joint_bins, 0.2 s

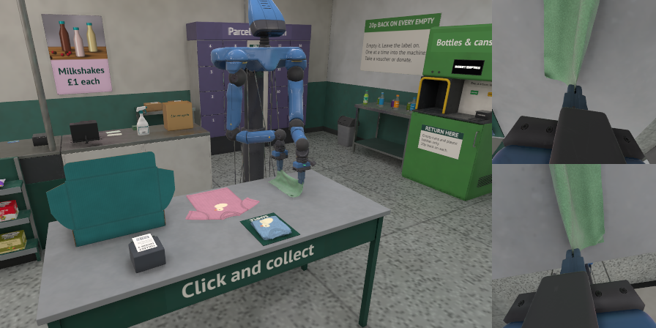R joints -43 -12 111 -2 -98 43, 297 -25 82, 5 -1 -100, -1 -100 0, 2. L joints -28 25 66 -1 -89 -152, 534 -25 83, 5 -1 -100, 1 100 0, 2. Torso joints 806. Base. Camera 1965 -1092 830, -84 42 -34, 44 90 -1

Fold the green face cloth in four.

120 136 112 128 135 136 3 134 125 124 129 135 122 0 128 128 128 128
